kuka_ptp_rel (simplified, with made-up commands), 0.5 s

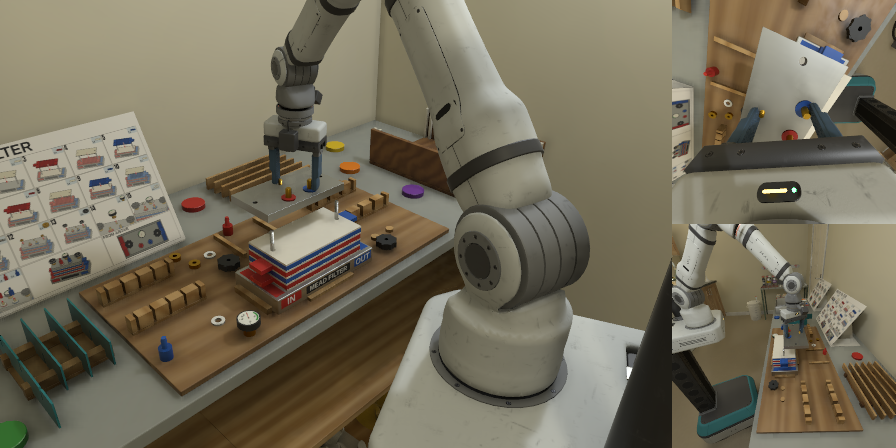R joints 40 38 96 2 46 46, 499 -359 196, 1 2 -100, -100 -6 -1, 72. Torso joints 589. Base. Camera 55 580 703, 31 -81 -50, -93 -36 1

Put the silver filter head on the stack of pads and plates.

PTP_REL {A1 0.20, A2 -5.02, A3 10.67, A4 -1.31, A5 -5.88, A6 1.09}
GRIP(62.0)
